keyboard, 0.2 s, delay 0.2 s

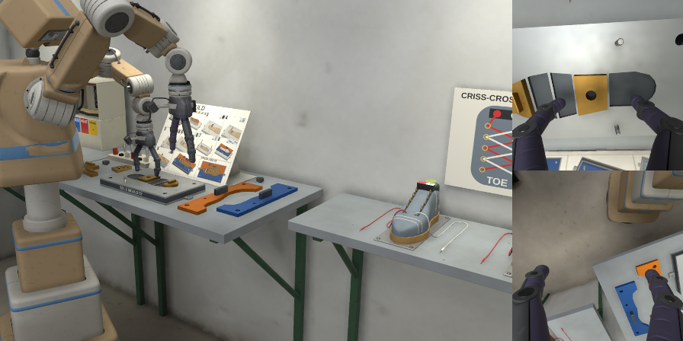R -196 338 1361, 0 100 0, -47 0 88, 126, tips 0 -74 146, 0 74 147. L -394 529 1842, 0 100 -1, -78 1 62, 88, tips 0 52 146, 0 -52 147. Base. Camera 593, 0 28 96, 100 0 0

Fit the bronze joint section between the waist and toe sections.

R> a1 w1 L> a35 r4 w31
